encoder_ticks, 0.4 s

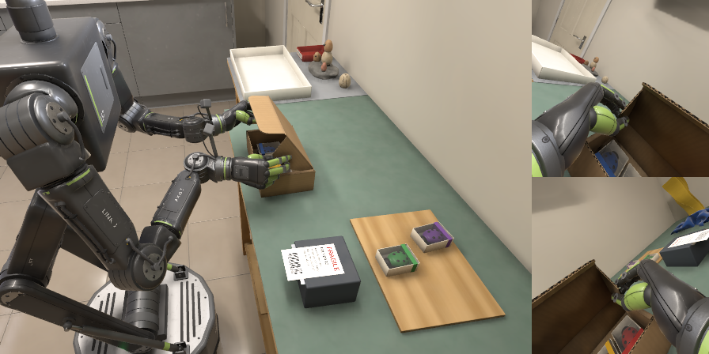R joints 19 17 -61 107 -62 -78 151, 501 -50 953, 90 38 -20, 42 -87 26, 1, tips 17 38 125, 25 57 127, 6 52 125, -10 43 56, -22 42 51. L joints 1 24 -37 116 -63 -60 147, 498 169 956, 92 -33 -20, -38 -89 -27, 2, tips 17 -38 124, 25 -58 126, 5 -52 126, -10 -43 56, -22 -42 51. Torso joints 448. Base. Camera 323 -775 1516, 14 76 -64, 98 -18 0
2262,2245,1349,3266,1340,1164,3763,1,17,38,125,25,57,127,6,52,125,-10,43,56,-22,42,51,2064,2326,1629,3372,1337,1370,3720,2,17,-38,124,25,-58,126,5,-52,126,-10,-43,56,-22,-42,51,448,0,0,2048

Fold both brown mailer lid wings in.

2255,2265,1327,3227,1278,1201,3836,0,16,48,122,22,44,123,6,47,123,-10,42,56,-21,42,51,2048,2339,1620,3326,1244,1418,3822,0,14,-45,122,23,-47,123,6,-47,123,-10,-43,56,-21,-42,51,448,0,0,2048
